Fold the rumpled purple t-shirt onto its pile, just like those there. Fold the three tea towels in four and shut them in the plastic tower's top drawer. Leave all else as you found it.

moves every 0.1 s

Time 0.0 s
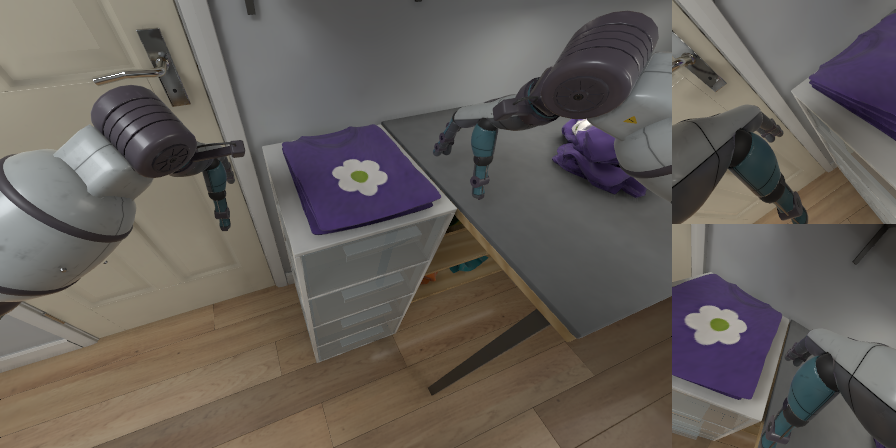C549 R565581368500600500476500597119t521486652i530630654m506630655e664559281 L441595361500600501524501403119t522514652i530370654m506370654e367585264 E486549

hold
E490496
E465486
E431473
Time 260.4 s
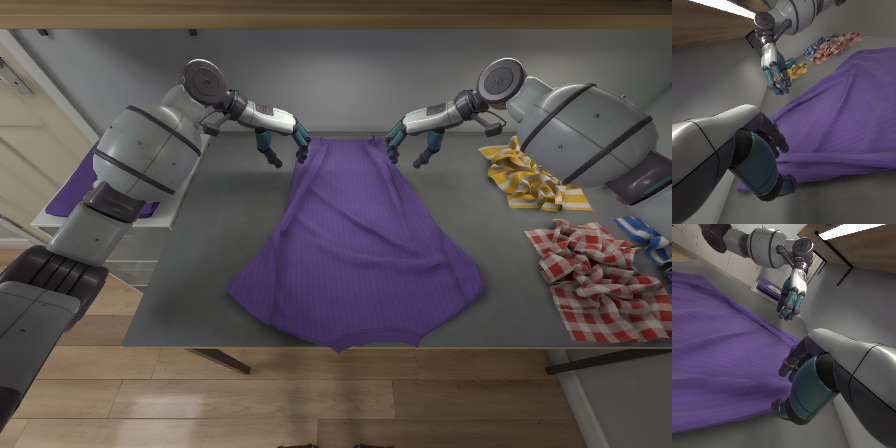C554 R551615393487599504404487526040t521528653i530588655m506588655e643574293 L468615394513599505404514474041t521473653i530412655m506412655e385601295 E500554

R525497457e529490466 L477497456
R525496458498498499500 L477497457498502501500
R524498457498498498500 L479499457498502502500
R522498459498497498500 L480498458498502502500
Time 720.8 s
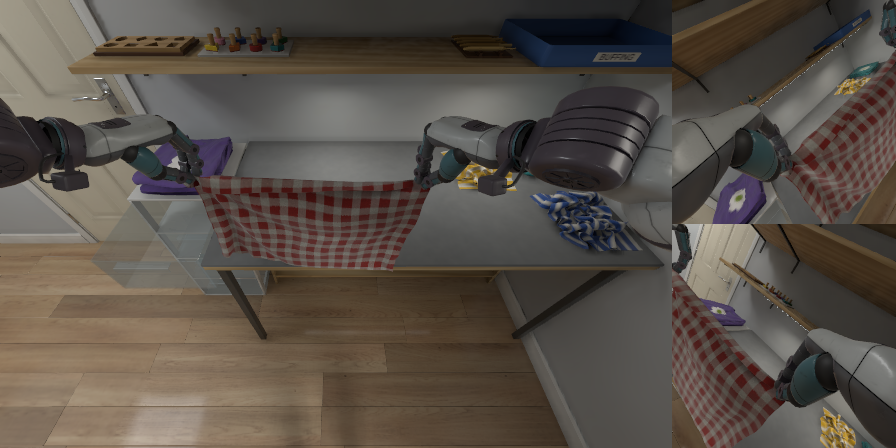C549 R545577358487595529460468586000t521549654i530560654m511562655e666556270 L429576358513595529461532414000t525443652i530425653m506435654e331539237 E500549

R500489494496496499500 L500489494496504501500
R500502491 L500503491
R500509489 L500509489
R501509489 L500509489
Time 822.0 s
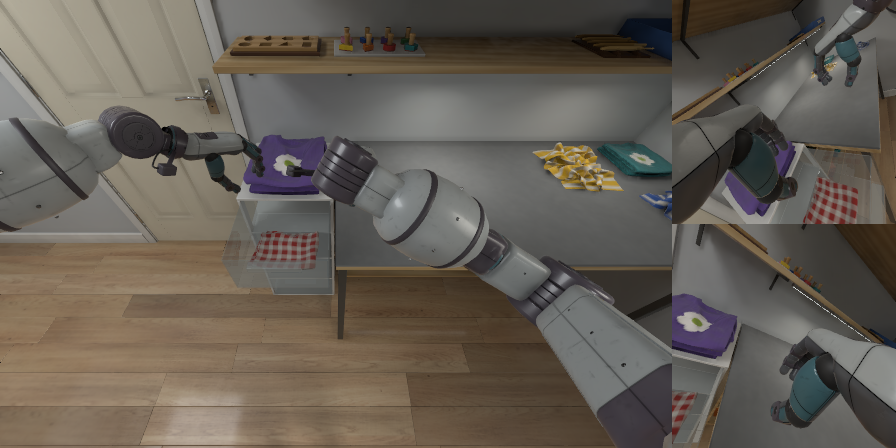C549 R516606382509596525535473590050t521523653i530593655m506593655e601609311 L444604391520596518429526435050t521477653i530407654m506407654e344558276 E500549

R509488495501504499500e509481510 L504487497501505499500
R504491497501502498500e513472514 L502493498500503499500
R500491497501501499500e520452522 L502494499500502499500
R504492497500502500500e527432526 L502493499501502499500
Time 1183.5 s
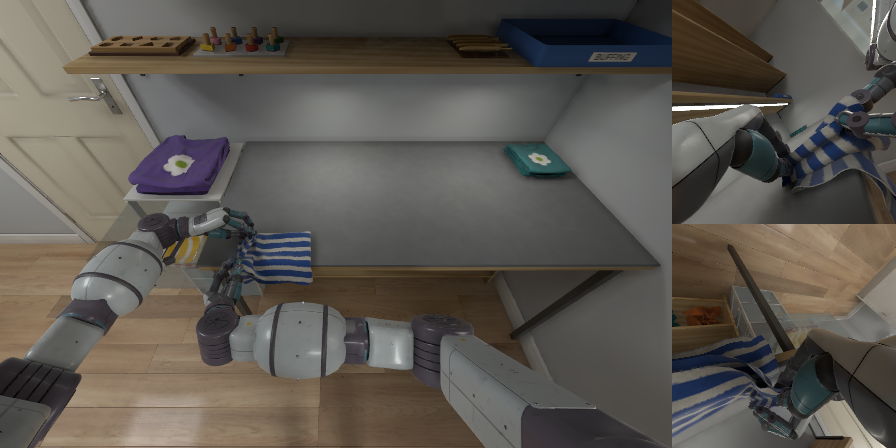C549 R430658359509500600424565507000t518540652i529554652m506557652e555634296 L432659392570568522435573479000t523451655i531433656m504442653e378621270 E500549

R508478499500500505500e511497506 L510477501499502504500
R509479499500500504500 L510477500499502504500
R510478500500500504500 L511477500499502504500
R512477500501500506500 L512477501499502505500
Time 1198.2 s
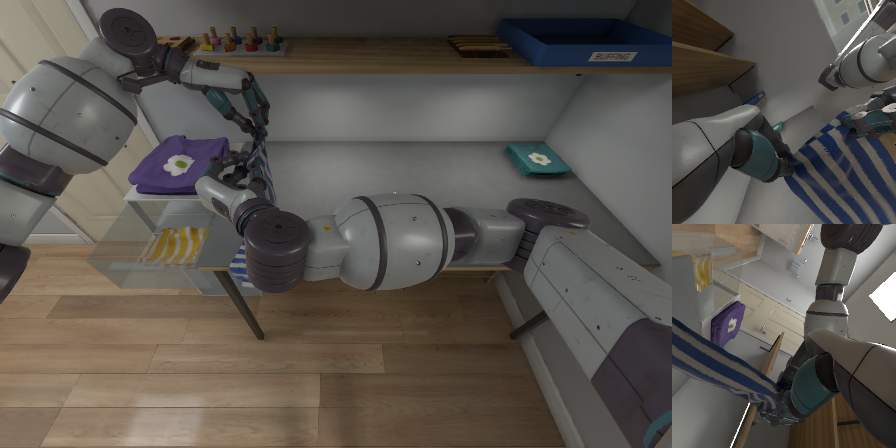C548 R458576363506506600400493506000t518540652i529555652m506557652e590588329 L458574397537593504408537489000t523451655i531433656m504442653e369578303 E500549

R523520499 L523520499500500502500
R523520500 L523520499500500502500
R524523499500500501500 L524522499500501503500
R524523499500500503500 L525523499500501504500e510504507
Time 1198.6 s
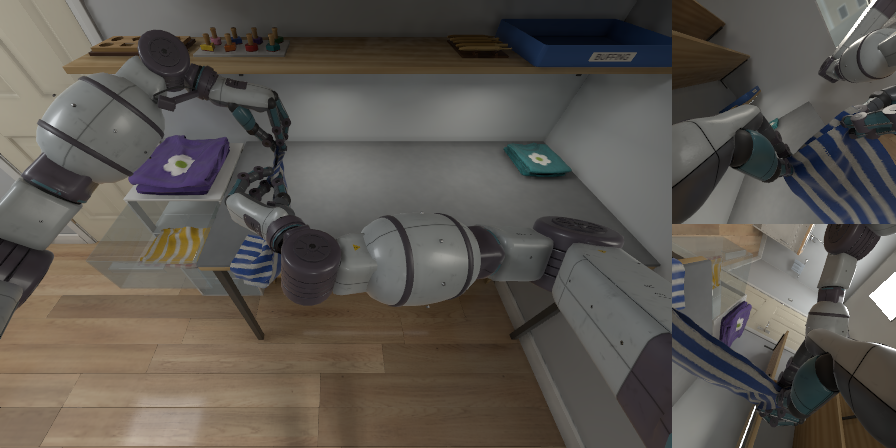C548 R468585363506506600401492507000t518540652i529555652m506557652e602592322 L468584397533594504406533489000t523451655i531433656m504442653e373582305 E500549

R524523499500501504500 L525523499500501504500e510503507
R524523499500500504500 L525523499500501504500
R524524499500500504500e529508477 L525524499500501504500
R525524500500500504500 L525523499500501503500
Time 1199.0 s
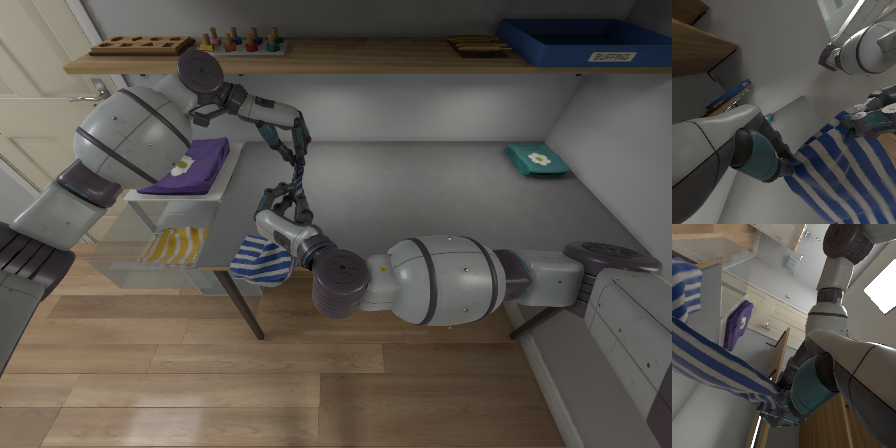C548 R478595363506507600401486507000t518540652i529555652m506557652e614596312 L478594397527596503404527490000t523451655i531433656m504442653e378584308 E500549

R525524500500500504500 L525523499500502503500
R525524499500500504500 L524524500500502504500
R524523499501500504500e524505475 L525523499500501504500
R524524499500500503500 L525523499500501504500
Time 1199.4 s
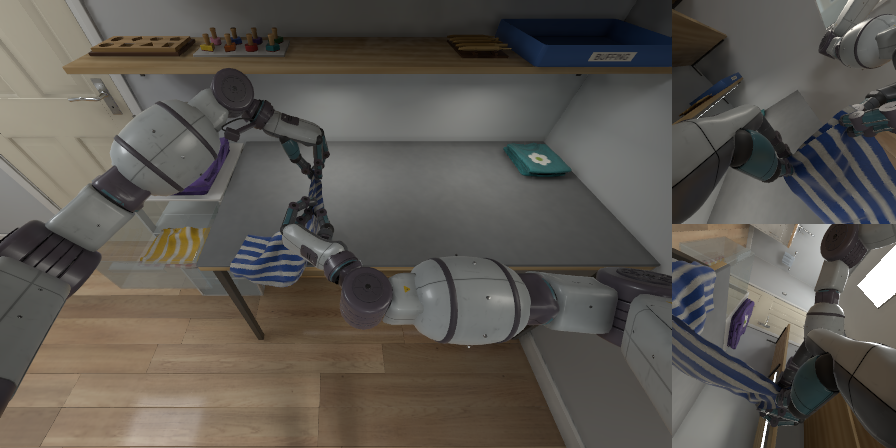C548 R489606363505507600402480507000t518540652i529555652m506557652e625599301 L488604396522598502403522492000t523451655i531433656m504442653e384587312 E500549

R524524499500500503500 L525523499500501504500
R525524499500500504500 L525523499500501504500
R525524499500500504500i499481490 L526523499500501504500
R523522499500500504500e517501479 L523522499500501504500e515503509
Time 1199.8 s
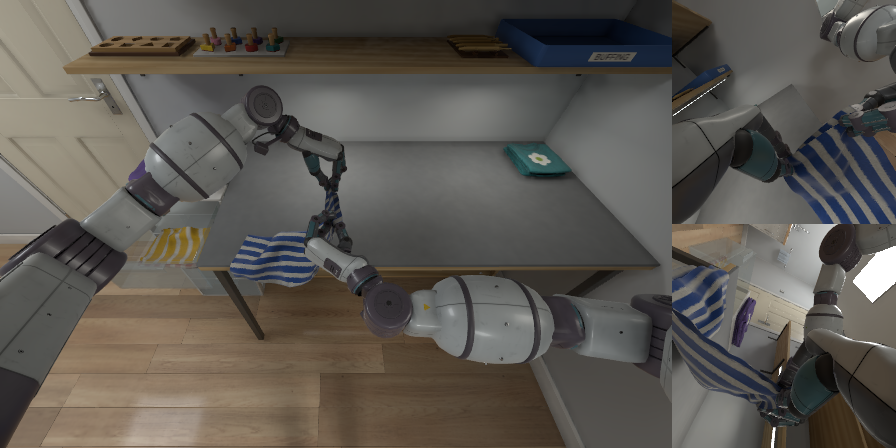C548 R499616362505508600403475507000t518540652i529554652m506557652e634601290 L499614396516599501402516494000t523451655i531433656m504442653e392590315 E500549

R514514500 L515513499500501502500
L504504500
hold
hold
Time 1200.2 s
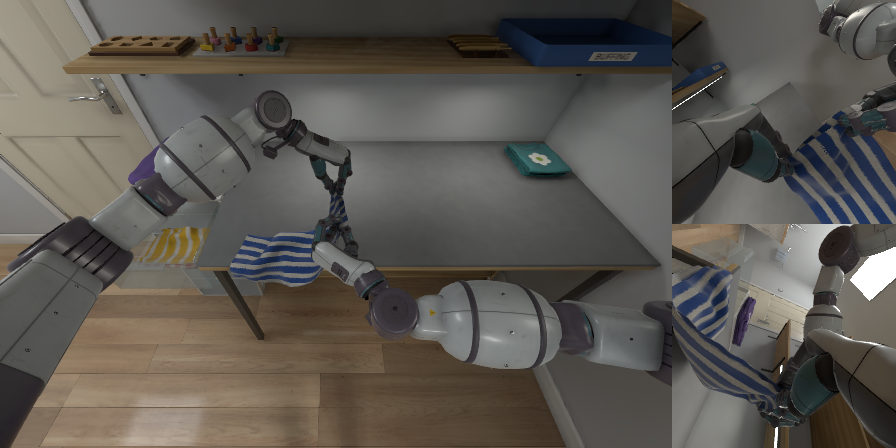C548 R502618362505508600404474507000t518540653i529554652m506557652e637601287 L501616396515599501401515495000t523451655i531433656m504442653e394590317 E500549

hold
hold
R501499500 L502500500
R501499500
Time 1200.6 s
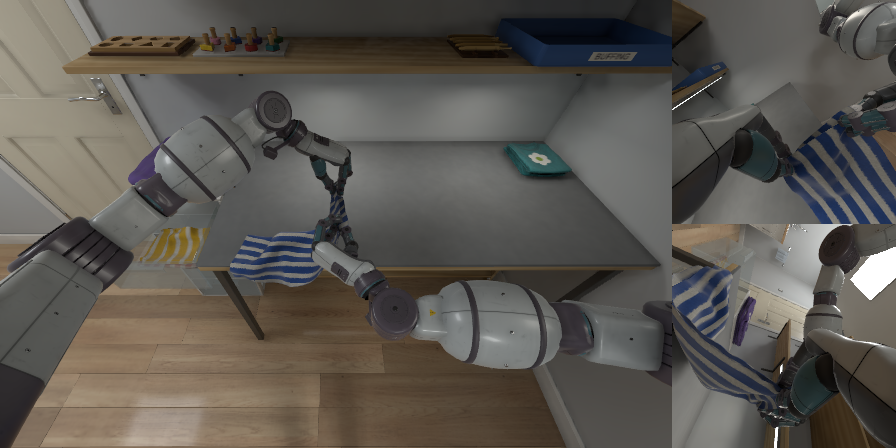C548 R502618362505508600404474507000t518540653i529554652m506557652e637601287 L502616396515599501401515495000t523452655i531433656m504442653e394590316 E500549

hold
L500500500
hold
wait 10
R507501501500500502500 L507501501500500501500
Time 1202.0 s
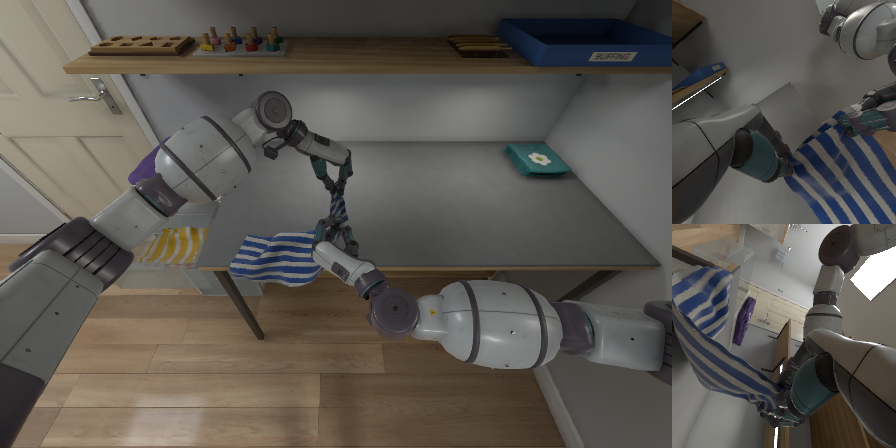C548 R502618362505508600404474507000t518540653i529554652m506557652e637601287 L502616396515599501401515495000t523451655i531433656m504442653e394590317 E500549

R513502503500500504500 L513502503
R517502503500500505500 L517502503500501502500
R517502503500500505500 L516501504
R516502503501500504500e510494490 L516501503
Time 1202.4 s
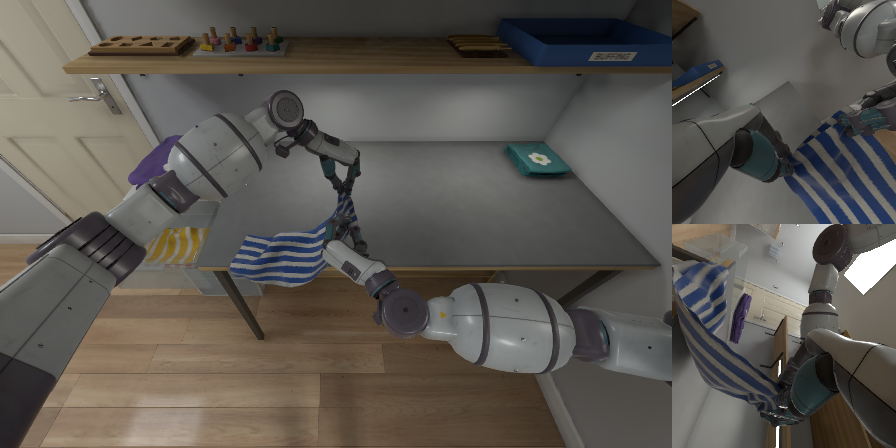C548 R508619363504509600406468507000t518540652i529554652m506557652e641599282 L508617397513599500401513495000t523451655i531433656m504442653e400590320 E500549

R515502503501500504500e510493492 L515502503500500501500
R514501503500500504500 L514502503500501502500
R514502502500500504500 L514502502
R513501502500500503500 L514501502
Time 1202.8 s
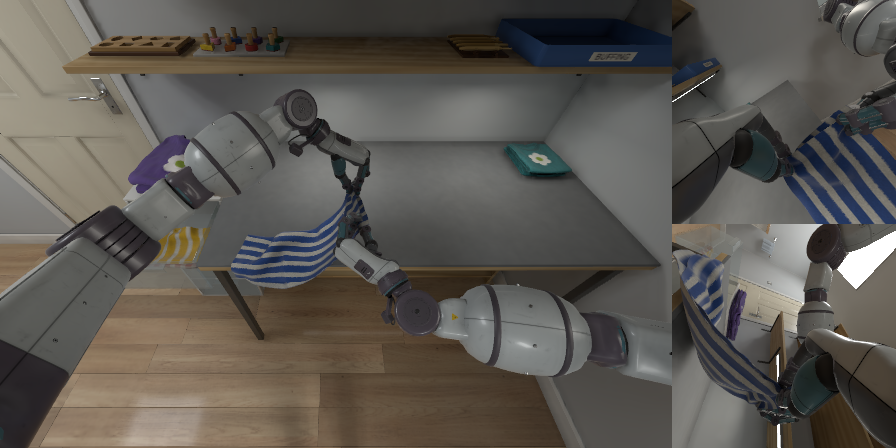C549 R514619365504508600408462507000t518540652i529554652m506557652e645597278 L514618398512599500401512496000t523452655i531433656m504442653e405590323 E500549

R513502502500500503500 L514501502500500502500
R513501503500500503500 L513501502
R513502502500500504500 L513501502500501501500
R513502502500500504500 L513502502500501501500
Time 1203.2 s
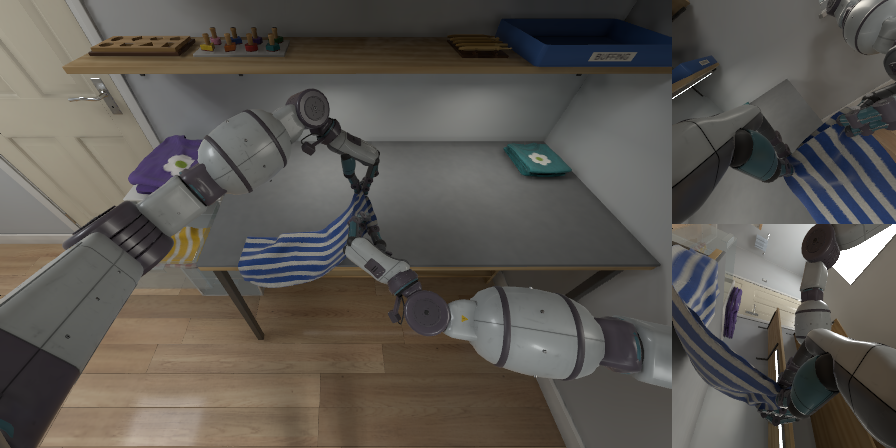C548 R520620366503509600410458507000t518540652i529554652m506557652e648595275 L520619399510600500401510497000t523452655i531433656m504442653e410589325 E500549

R513501502501500503500 L512501503501501502500
R508500502 L508500502
L503500500
hold
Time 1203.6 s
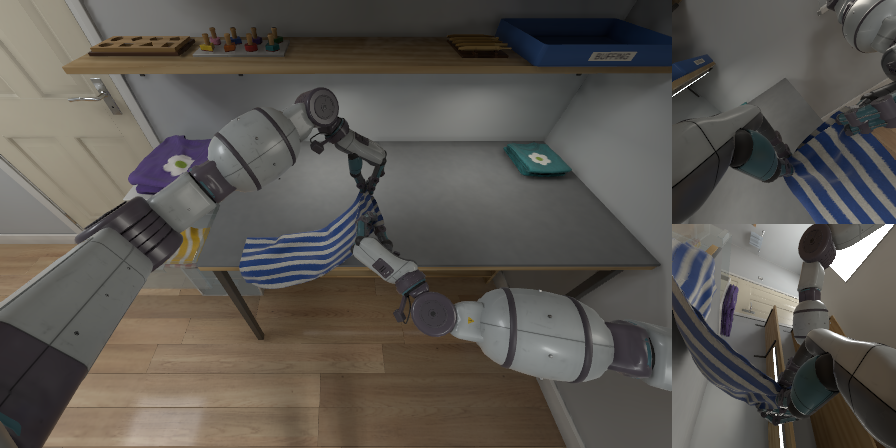C548 R523620366503508600411455506000t518540652i529554652m506557652e650594273 L523619400508600500400508498000t523452655i531433656m504442653e413588327 E500549

L499500500
hold
hold
hold
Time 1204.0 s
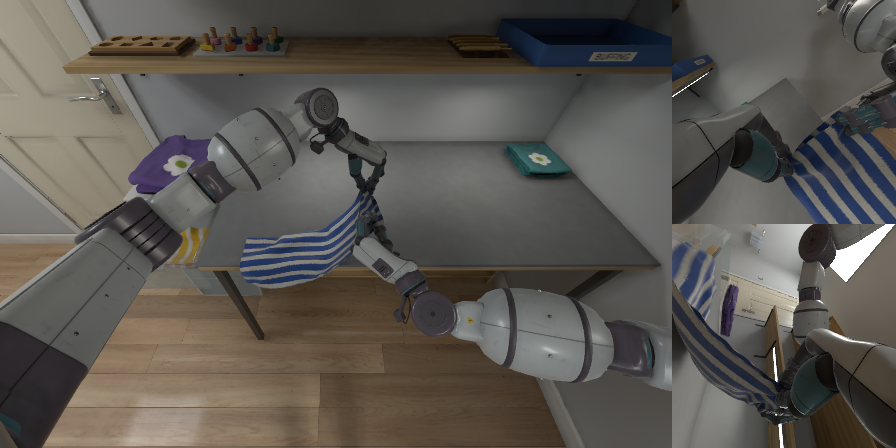C548 R523620366503508600411455506000t518540652i529554652m506557652e650594273 L523619400508600500400508498000t523452655i531433656m504442653e414588327 E500549

hold
hold
hold
hold
